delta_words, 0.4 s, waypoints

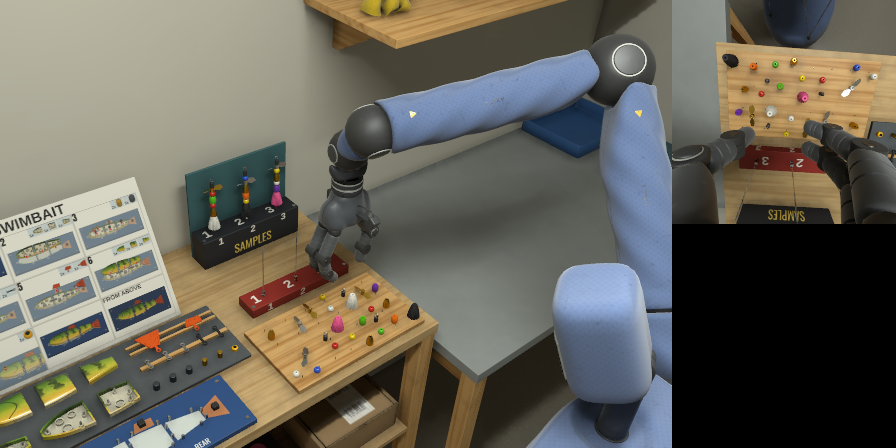R 57 917 1126, 0 100 0, -77 0 -63, 62, tips 0 -50 177, 15 35 178, -15 35 178. Base. Camera 1937, 3 59 81, 100 -5 0

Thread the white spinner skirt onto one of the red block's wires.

R right 14 down 31 away 5 tipaway 0 close 29t500520500i500488500m500488500 B500500500
